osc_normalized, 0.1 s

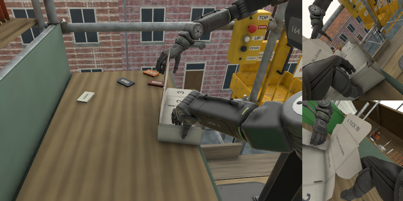R 438 -305 159, 22 14 -97, 82 52 26, 63, tips 13 1 104, 18 77 105, 3 77 105, -10 78 102, -23 79 90. L 426 -42 64, 7 -8 -99, 17 98 -6, 42, tips 12 -8 104, 18 -61 106, 3 -64 105, -10 -58 102, -23 -59 92. Base. Camera 605 507 559, -10 -83 -56, -99 11 1

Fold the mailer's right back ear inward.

[0.000, 0.000, 0.000, 0.000, 0.000, 0.000, -0.57, 0.000, 0.000, 0.000, 0.000, 0.000, 0.000, 0.000, 0.000, 0.000, 0.000, 0.000, 0.000, 0.000, 0.000, 0.000, -0.001, -0.004, -0.002, 0.000, 0.000, 0.000, 0.28, 0.000, 0.000, 0.000, 0.000, 0.000, 0.000, 0.000, 0.000, 0.000, 0.000, 0.000, 0.000, 0.000, 0.000, 0.000, 0.000, 0.000, 0.000]
